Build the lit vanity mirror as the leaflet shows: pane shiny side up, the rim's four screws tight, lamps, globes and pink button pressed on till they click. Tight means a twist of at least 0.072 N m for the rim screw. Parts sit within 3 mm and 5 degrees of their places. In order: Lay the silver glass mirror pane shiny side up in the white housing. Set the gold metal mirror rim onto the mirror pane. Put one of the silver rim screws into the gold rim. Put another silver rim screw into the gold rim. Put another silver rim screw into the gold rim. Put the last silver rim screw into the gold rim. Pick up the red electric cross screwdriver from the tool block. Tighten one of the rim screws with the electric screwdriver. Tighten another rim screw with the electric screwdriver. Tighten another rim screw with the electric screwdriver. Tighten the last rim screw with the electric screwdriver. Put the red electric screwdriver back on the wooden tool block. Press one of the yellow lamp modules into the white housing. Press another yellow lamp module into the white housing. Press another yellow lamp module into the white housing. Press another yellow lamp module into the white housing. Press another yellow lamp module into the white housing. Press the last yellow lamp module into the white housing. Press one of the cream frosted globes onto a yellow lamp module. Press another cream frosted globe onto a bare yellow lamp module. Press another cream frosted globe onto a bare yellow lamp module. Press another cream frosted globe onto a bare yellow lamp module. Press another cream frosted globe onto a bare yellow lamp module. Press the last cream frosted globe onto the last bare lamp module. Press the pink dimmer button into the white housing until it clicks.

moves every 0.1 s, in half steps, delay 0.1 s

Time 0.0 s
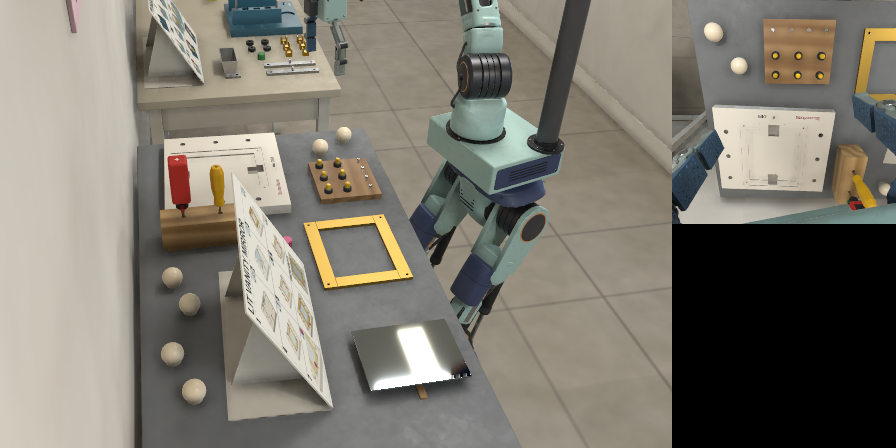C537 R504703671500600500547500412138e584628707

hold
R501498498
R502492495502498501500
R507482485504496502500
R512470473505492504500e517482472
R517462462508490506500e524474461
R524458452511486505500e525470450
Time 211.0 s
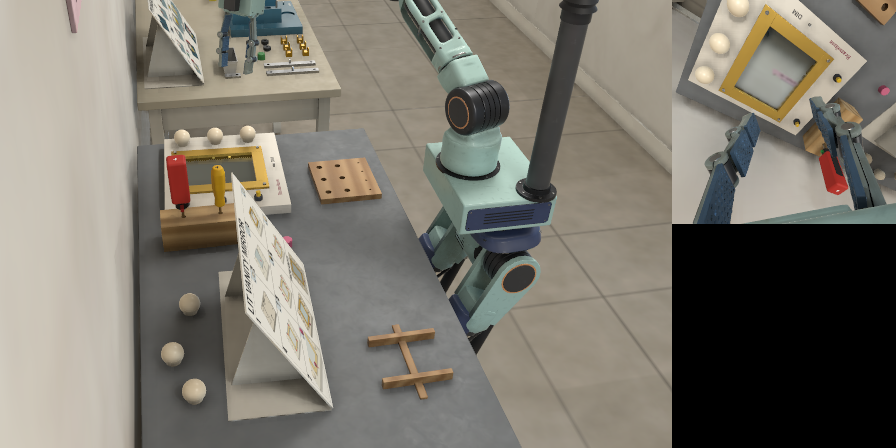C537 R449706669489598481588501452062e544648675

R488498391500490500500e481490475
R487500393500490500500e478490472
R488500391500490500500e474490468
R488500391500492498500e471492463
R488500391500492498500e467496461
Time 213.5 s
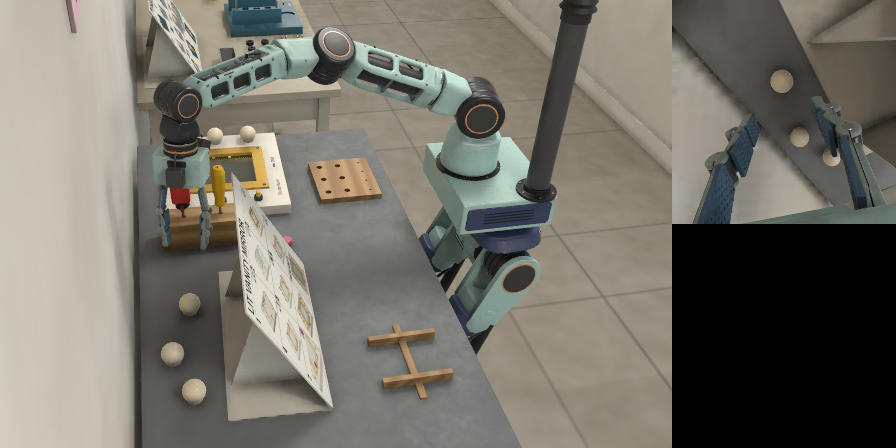C537 R436745540499599485599499489062e504674607

R499596492
R499574496
R500548498e493524507
R500522500
hold
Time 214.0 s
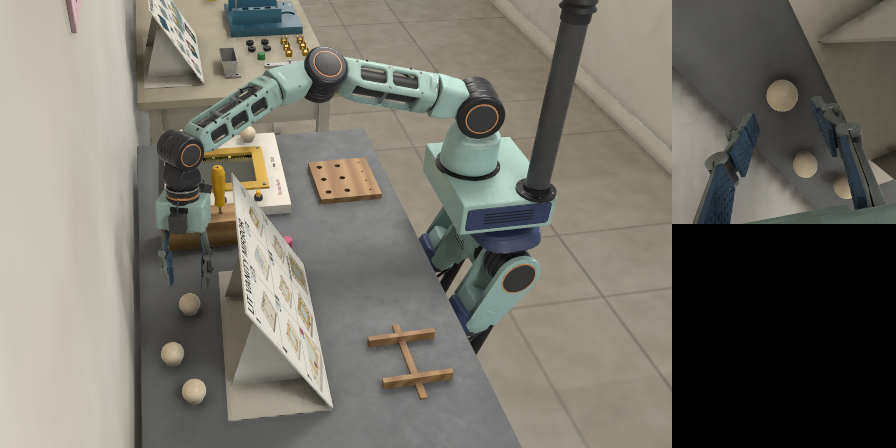C537 R436765538499599485599500490062e501682608

R500500500
hold
hold
R500520500
R500538498
R500544498
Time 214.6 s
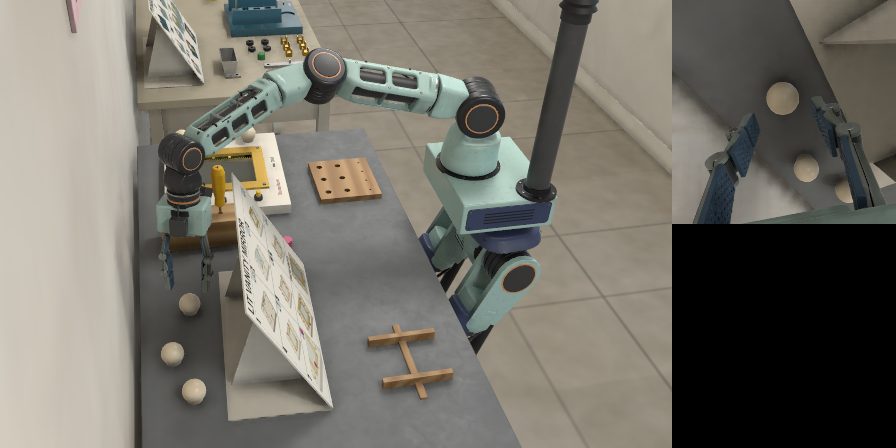C537 R436768538499599485599500489062e501683607

R500540500
R500536500
R500530500
R500518500
hold
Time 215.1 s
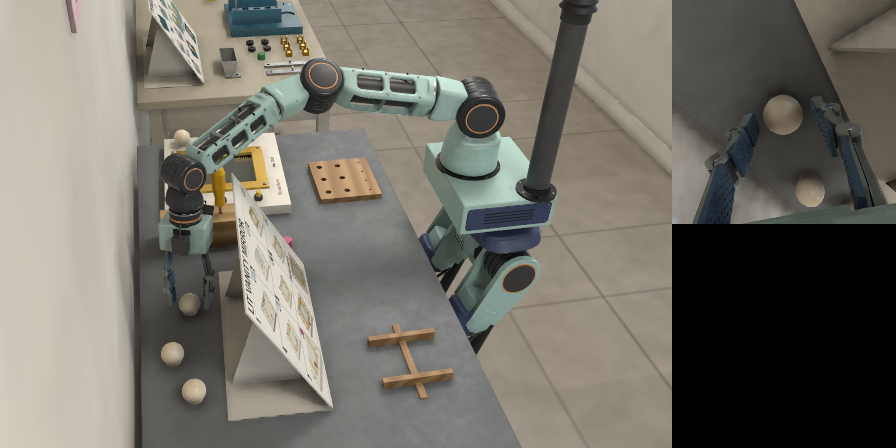C537 R436777538499599485599500489062e500688607

hold
R500498502500500500460
R500500502500500500460
R500500500500500500460
R500500500500500500460
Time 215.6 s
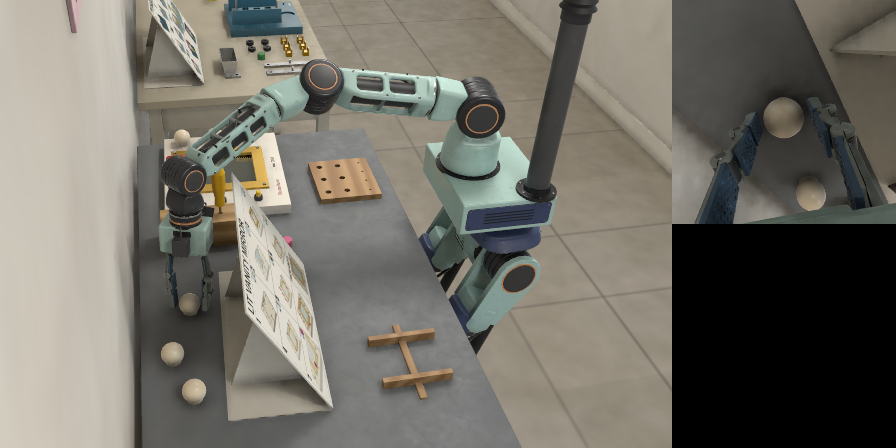C537 R436777538499599485599500489044e500687607

R500500500500500500490
R500500500500500500490
R500500500500500500490
hold
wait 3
R500482500500502500500
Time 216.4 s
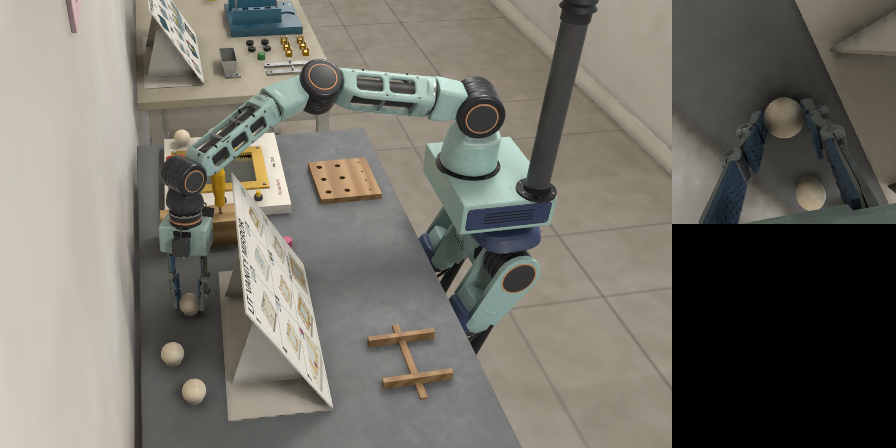C537 R436777538499599485599500489042e500687607

R500460500
R500432500500506500500
R500416500500510500500e509460505
R500400500500512500500e510456501
R502392500500514498500e515454496
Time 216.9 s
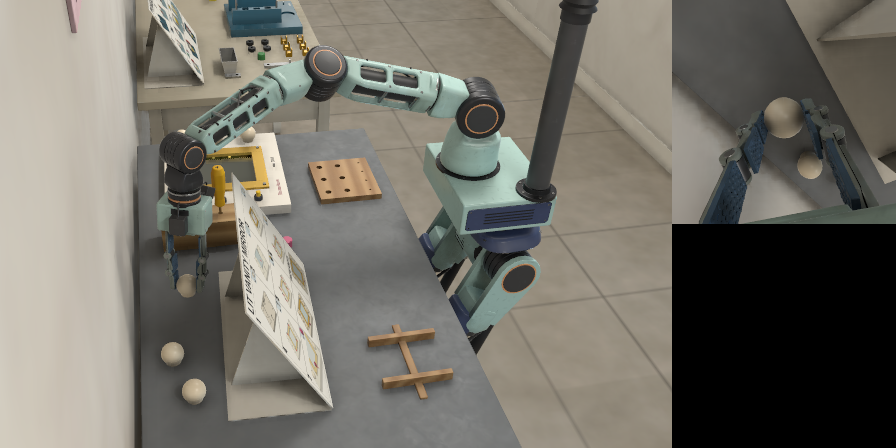C537 R436759538497599485598500483042e502678608

R502388500500514498500e517452492
R501392504500514500500e517454492
R500396516500514500500e516458498
R501400533500516498500
R500408555500518498500
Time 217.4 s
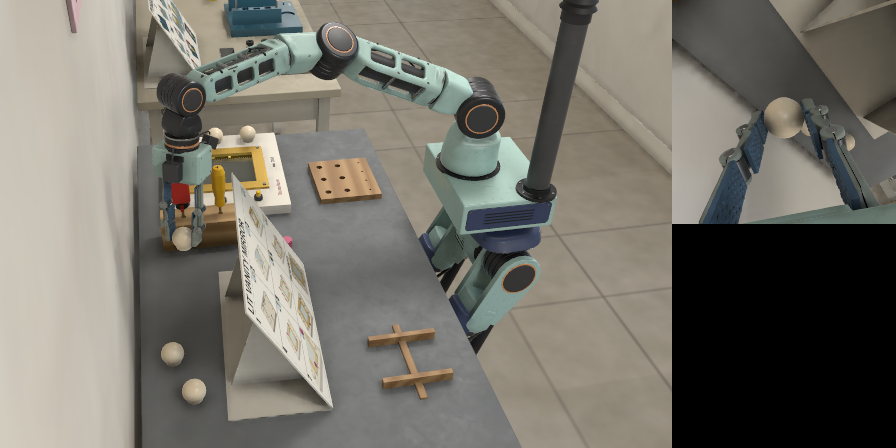C537 R436730542495599486595500469042e507665608

R499424575500518500500
R501448593500518500500
R501468601500516498500
R499486605500514498500e519476576
R499496607500514498500e524480574
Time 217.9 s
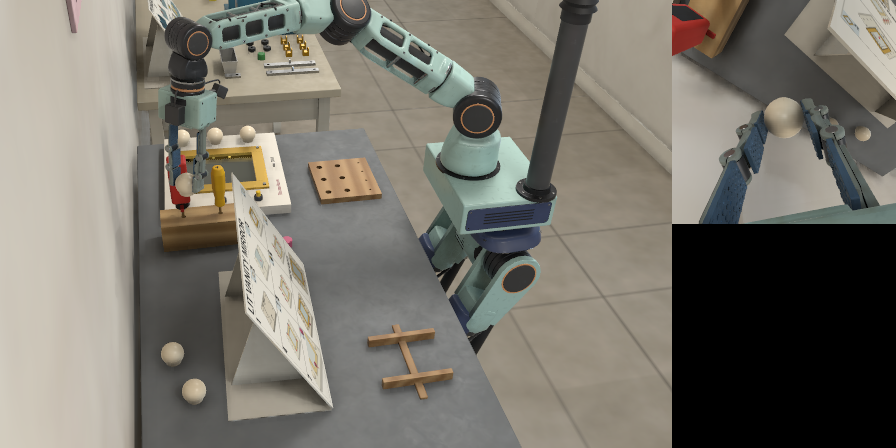C537 R436717567493599486589500454042e513654626

R500502609500514500500e526482572
R502502609500514500500e527484567
R502502611502514498500e527488563
R500500607502512498500
R499502607500512498500
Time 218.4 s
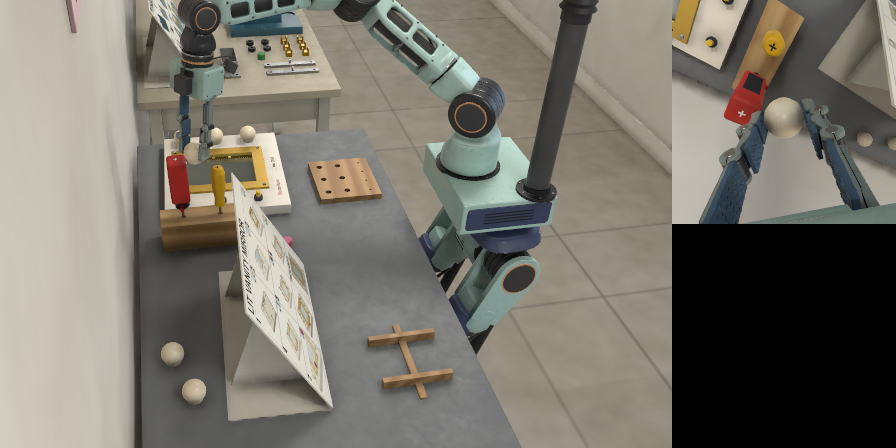C537 R435717597491599488582500443042e520649645

R494502608500514500500
R477502602500514500500
R455504588502514500500
R437522570502514498500e460554494
R436546549502512500500
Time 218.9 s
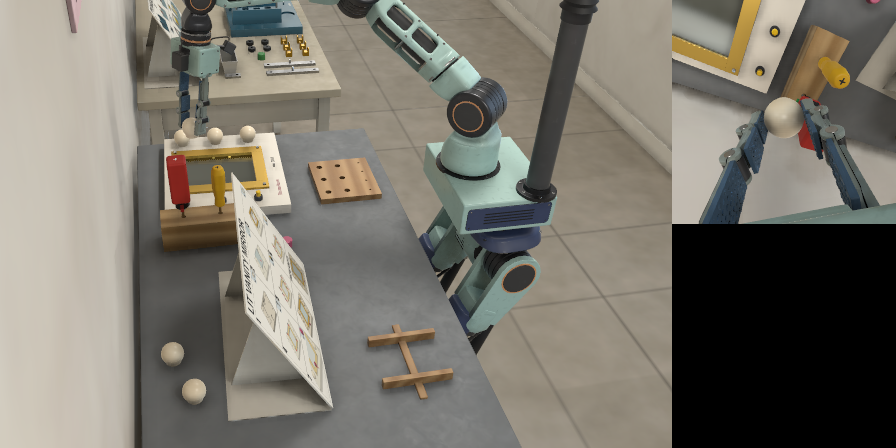C537 R426719622491599488574499433042e518655650

R458578524
R483598506502502502500
R498610500
R500610500
R500604500e493538523
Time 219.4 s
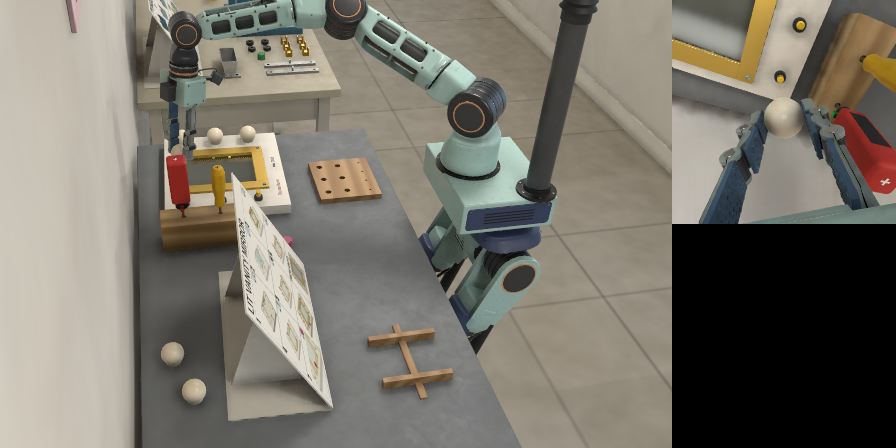C537 R421745625490599489572500431042e513666653

R500594500e491540519
R500574500
R500548498
R500524498
hold
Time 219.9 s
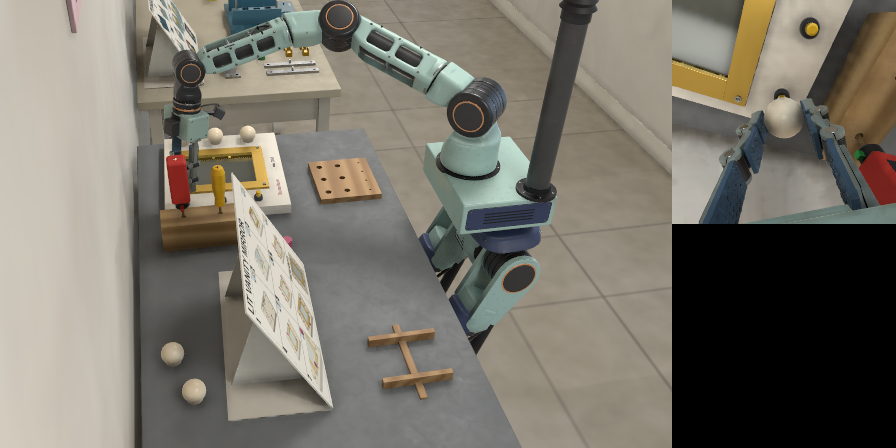C537 R421762625490599489572500431042e511673655

hold
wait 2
R500510502
R500522502
R500526502
R500524500
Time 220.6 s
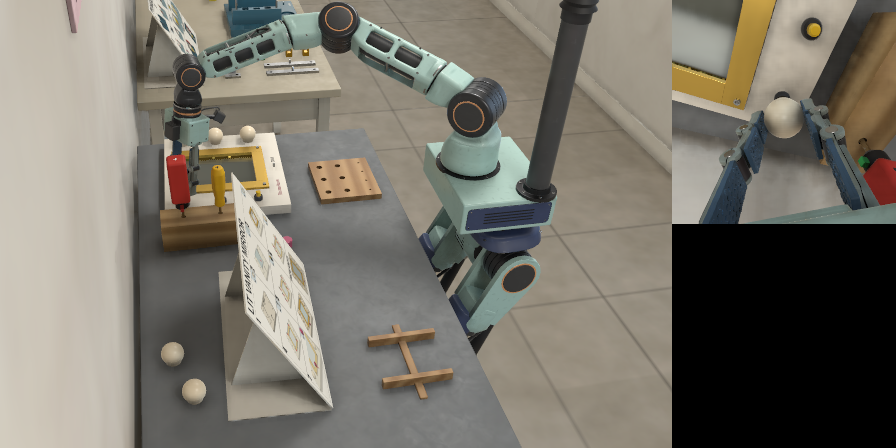C537 R421765625490599489572500431042e511675655

R500522500
R500522500
R500522500
R500520500
R500514500
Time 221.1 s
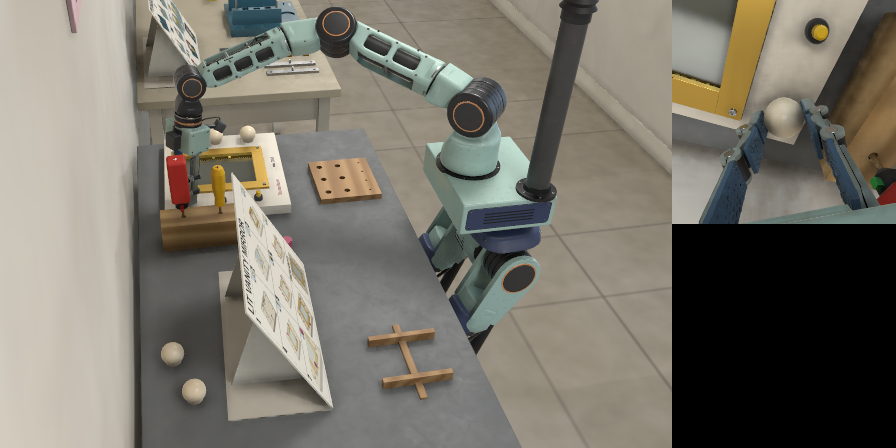C537 R421770625490599489572500431042e510677655

R500512500
R500504500
R500498500
R500496500
hold
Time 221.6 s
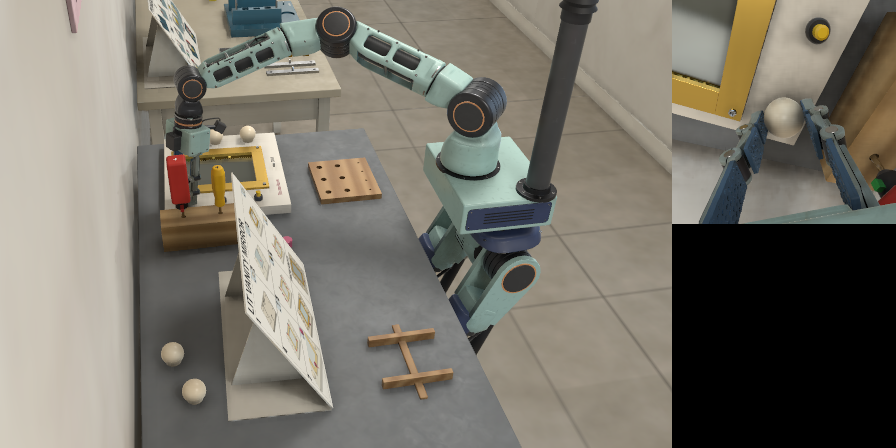C537 R421770625490599489572500431042e510677655

hold
R500498500500500500517
hold
hold
hold
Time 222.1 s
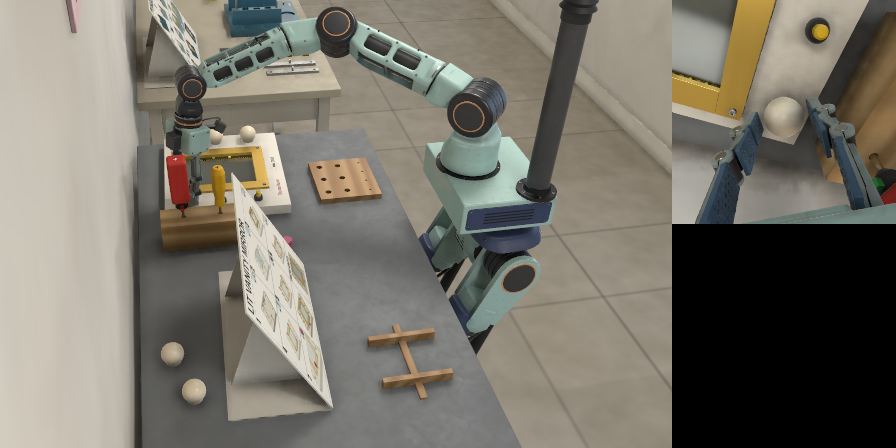C537 R421770625490599489572500431059e510677655

hold
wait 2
R500484500
R500468500
R500458500
R502458500e508486503
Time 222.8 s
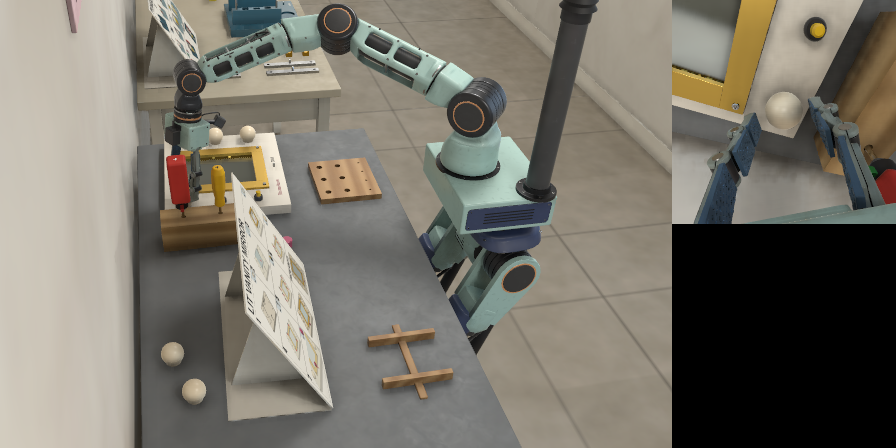C537 R421765626490599489572500431059e511674655

R500446500
R500434500500498500500
R500416498
R500404498498496500500
R501400492498496500500
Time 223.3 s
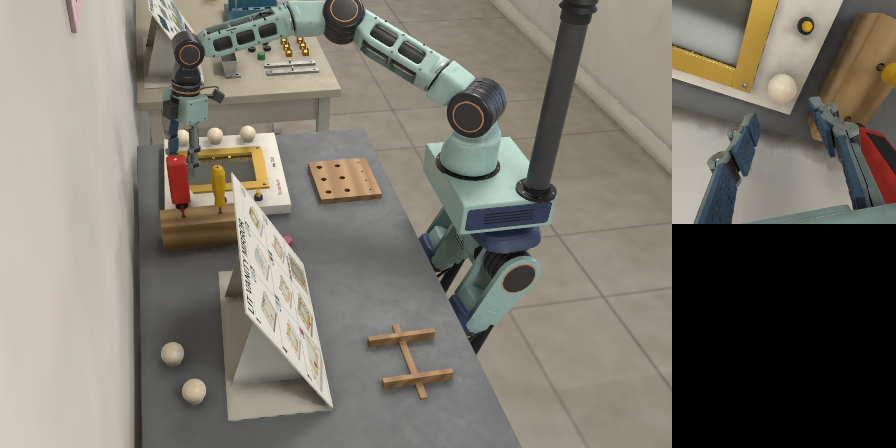C537 R421744625489599488573500432059e514666654

R501402482500496500503e505472479
R500402470e502474470
R502406462500498500500e499476464
R501412450498496500500
R500420445
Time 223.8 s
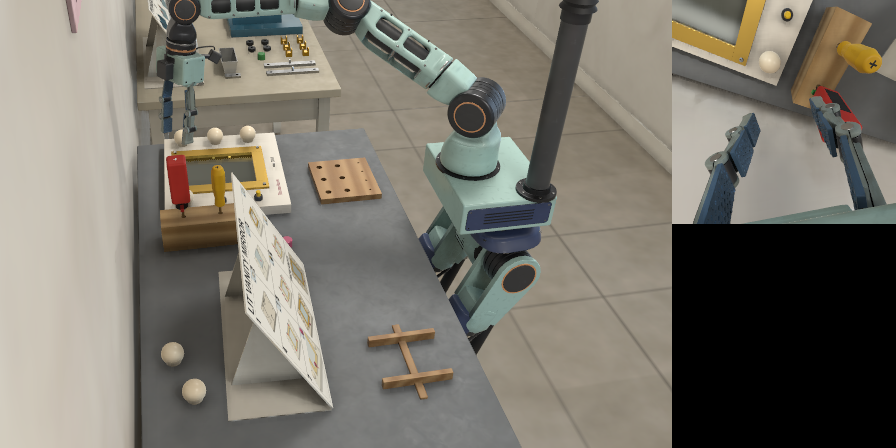C537 R421719617489599488575500434062e514659645

R500424441500498500500
R500434447500498502500
R499466464
R499500480498498500500
R499510492
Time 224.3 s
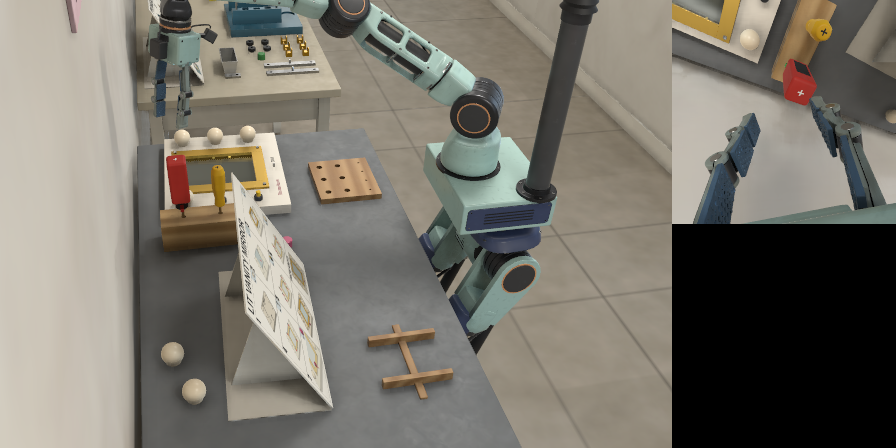C537 R421706605489598487576500435062e513657635

R501506496
hold
hold
hold
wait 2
B500504500
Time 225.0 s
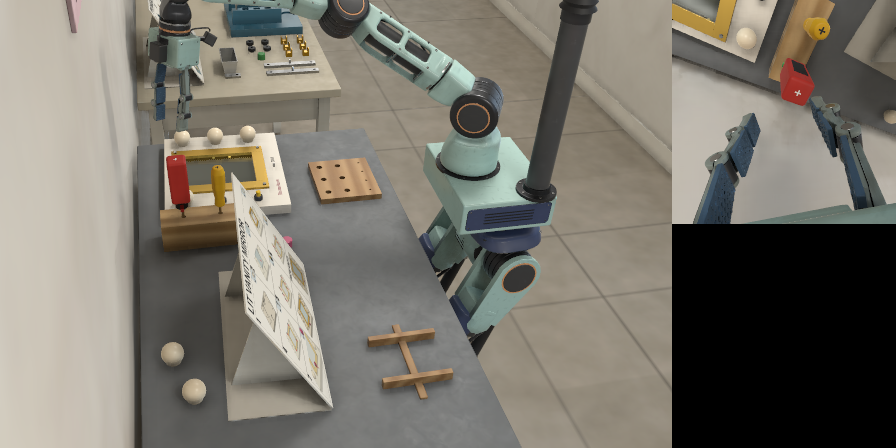C537 R421707605489598486577500436062e513657635

B500509500
B500515500
B501519500
B501523500
B501526500
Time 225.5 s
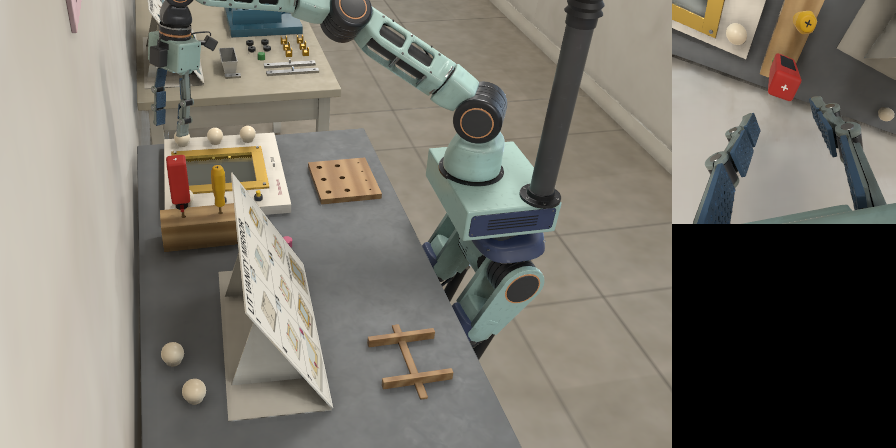C537 R423707597489598486577499436062e514657627

B500530500
B500533500
B501534500
B501536500
B501536499
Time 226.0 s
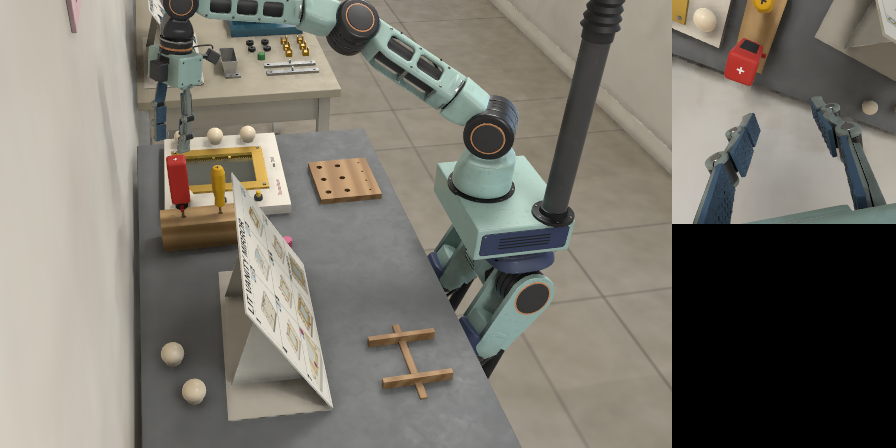C537 R426707579489598486577500436062e517657610

B501537499
B501537500
B500536500
B500534500
B501532500
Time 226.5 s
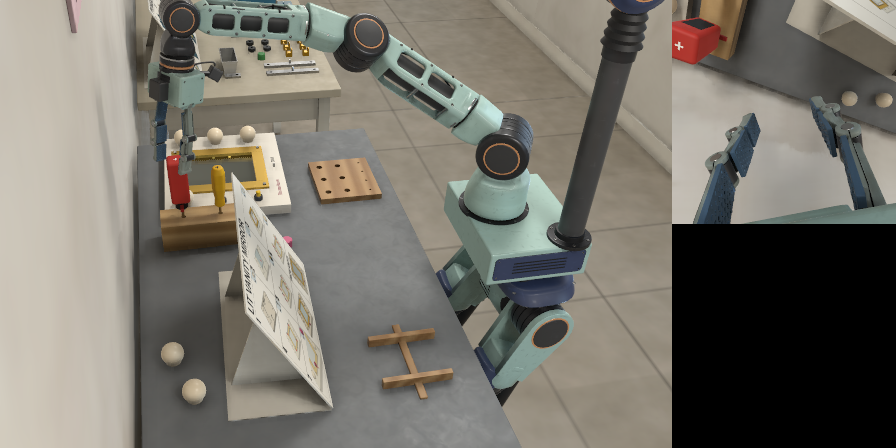C537 R430707560489598486576500436062e521657590

B501529500
B501525500
B500522500
B500518500
B500513500
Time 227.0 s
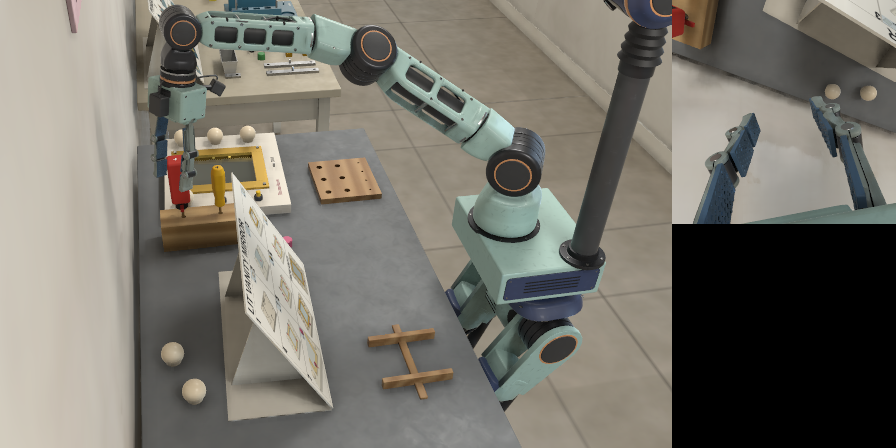C537 R432707547489598486576500436062e523657577

B500508500
hold
hold
hold
R500516486
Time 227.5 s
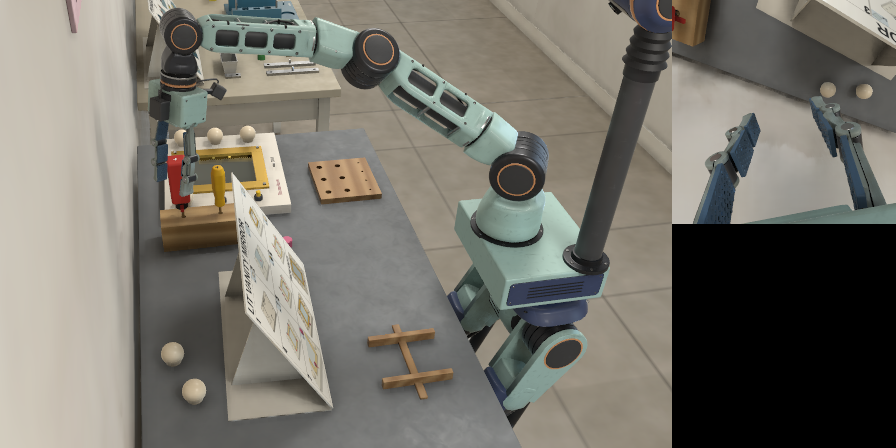C537 R433707545489598486576500436062e524657575

R500534470500498500500
R501554454500494500500
R498566443498494502500
R499572437498494502500
R499574435498494502500
